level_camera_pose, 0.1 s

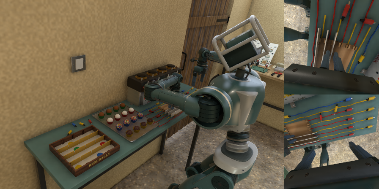R 444 554 1365, 1 100 0, 67 -1 74, 110. L 265 695 1233, 0 100 -1, -74 1 67, 14. Base. Camera 731, 4 45 89, 100 -10 0
R611638591501600500567499574110 L566674558500600499426501567014 B500500500

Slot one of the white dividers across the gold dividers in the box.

L566675558500600499426501567014
